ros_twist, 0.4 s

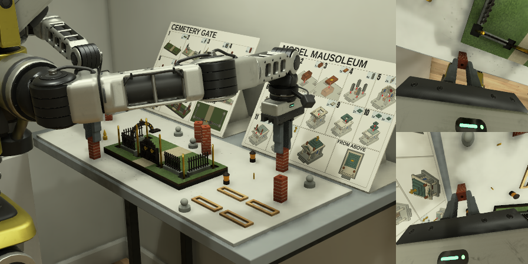R 591 -276 72, 0 0 -100, -99 -14 0, 21. L 296 115 71, 0 0 -100, 12 -99 0, 21. Base. Camera -445 -1271 618, 58 74 -33, 78 -63 -3

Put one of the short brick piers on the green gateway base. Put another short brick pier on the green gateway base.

right_twist: {linear: {x: 0.000, y: 0.000, z: 0.014}, angular: {x: 0.00, y: 0.00, z: 0.00}}
right_gripper: {position: 0.000}
left_twist: {linear: {x: 0.000, y: -0.001, z: 0.018}, angular: {x: 0.00, y: 0.00, z: 0.00}}
left_gripper: {position: 0.000}
cmd_vel: {linear: {x: 0.000, y: 0.000}, angular: {z: 0.000}}
